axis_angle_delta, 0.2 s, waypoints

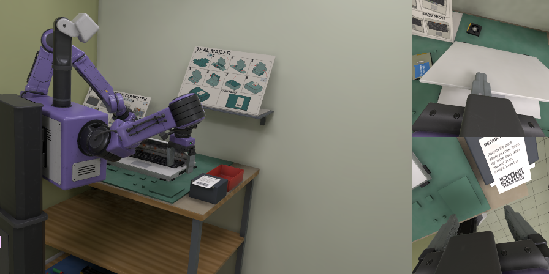R 411 -249 956, 0 0 -100, 0 -100 0, 94. L 496 140 996, 69 18 -70, 26 -96 1, 0. Base. Camera -701 -1275 1486, 75 61 -26, 65 -75 10

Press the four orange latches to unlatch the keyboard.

right position: 0.0 0.0 0.0
left position: -0.8 -0.2 1.1; rotation: 0.00 1.00 -0.05 0.2; gripper: 0.0
base: 0.0 0.0 0.0
